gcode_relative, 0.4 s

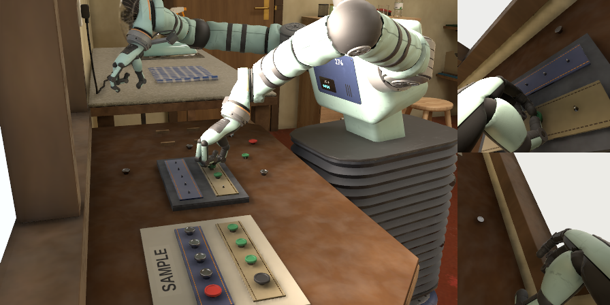R 677 -136 165, 1 0 -100, 91 41 1, 34, tips 12 8 93, 13 71 94, 6 36 62. L 562 122 31, 2 0 -100, -96 -26 -2, 0, tips 14 -31 87, 16 -47 88, 6 -36 62. Base. Camera 927 990 406, -40 -85 -34, -91 42 0

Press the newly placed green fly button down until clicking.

T1 G91 G1 X2.0 Y0.1 Z-1.6 A0.0 B0.1 C0.0 S33.9
T2 G91 G1 X2.0 Y0.1 Z15.8 A0.0 B0.0 C0.0 S0.5
T2 M100 (index) 0.1 0.9 -0.2
T2 M100 (middle) 0.1 -0.1 -3.6
